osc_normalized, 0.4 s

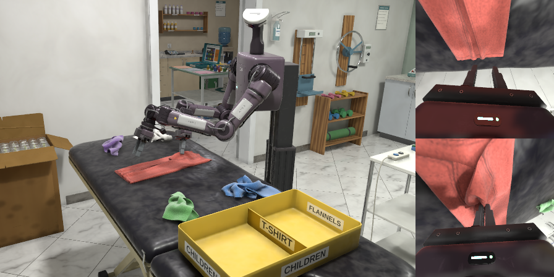R 435 -20 889, 16 48 -86, -35 84 40, 3. L 668 145 955, 41 23 -88, -30 95 10, 34. Base. Camera 641 1848 1576, -17 -94 -31, -98 18 2

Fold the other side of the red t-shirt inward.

[-0.014, 0.042, -0.058, 0.000, 0.000, 0.000, 0.62, 0.000, 0.000, 0.000, 0.000, 0.000, 0.000, 0.38, 0.000, 0.000, 0.000]
